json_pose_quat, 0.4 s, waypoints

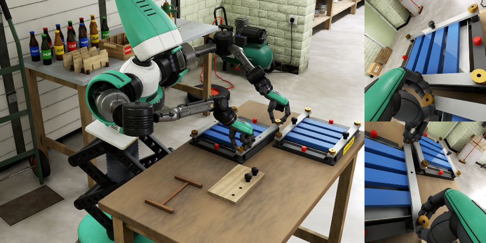R 514 -20 65, 0 0 -100, 74 67 0, 17, tips 15 31 124, 24 62 125, 6 64 125, -10 40 58, -21 40 53. L 578 257 64, 0 1 -100, -90 -43 0, 17, tips 17 -31 124, 24 -63 125, 6 -62 125, -9 -40 59, -21 -40 53. Base. Camera 994 -1470 940, -40 80 -45, 90 44 0
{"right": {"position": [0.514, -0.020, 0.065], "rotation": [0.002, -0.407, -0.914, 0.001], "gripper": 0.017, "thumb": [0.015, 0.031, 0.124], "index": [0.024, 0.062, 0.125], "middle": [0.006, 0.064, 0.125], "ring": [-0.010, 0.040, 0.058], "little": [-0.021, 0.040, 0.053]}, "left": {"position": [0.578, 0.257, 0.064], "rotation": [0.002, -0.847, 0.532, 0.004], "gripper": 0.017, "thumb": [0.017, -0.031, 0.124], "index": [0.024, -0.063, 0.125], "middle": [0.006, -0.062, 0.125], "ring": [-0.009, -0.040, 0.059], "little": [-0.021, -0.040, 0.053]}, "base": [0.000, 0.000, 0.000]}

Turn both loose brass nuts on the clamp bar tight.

{"right": {"position": [0.515, -0.019, 0.065], "rotation": [0.003, -0.705, -0.709, 0.000], "gripper": 0.003, "thumb": [0.016, 0.042, 0.121], "index": [0.023, 0.056, 0.124], "middle": [0.006, 0.057, 0.123], "ring": [-0.010, 0.041, 0.056], "little": [-0.021, 0.041, 0.051]}, "left": {"position": [0.578, 0.258, 0.065], "rotation": [-0.003, -0.605, 0.796, 0.002], "gripper": 0.002, "thumb": [0.015, -0.043, 0.121], "index": [0.023, -0.057, 0.123], "middle": [0.006, -0.057, 0.123], "ring": [-0.010, -0.042, 0.057], "little": [-0.022, -0.042, 0.051]}}
